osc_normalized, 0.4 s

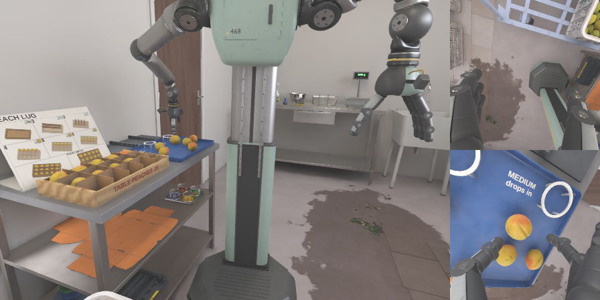R -404 -504 105, -23 -7 -97, -93 -28 24, 68, tips 0 -43 144, 23 102 129, 0 42 146, -23 102 129. L 430 365 304, 0 0 -100, 0 -100 0, 126, tips 0 76 145, 23 -74 147, 0 -74 147, -23 -74 147. Base. Camera 1098 89 421, -95 -17 -27, -18 98 2

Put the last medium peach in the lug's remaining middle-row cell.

[-0.007, -0.001, -0.032, 0.008, -0.003, 0.013, -0.07, 0.000, 0.000, 0.000, 0.000, 0.000, 0.000, 0.000, 0.000, 0.000, 0.000, 0.000, 0.000, 0.003, -0.002, -0.001, 0.000, 0.000, 0.000, -1.00, 0.000, 0.000, 0.000, 0.000, 0.000, 0.000, 0.000, 0.000, 0.000, 0.000, 0.000, 0.000, 0.000, 0.000, 0.000]
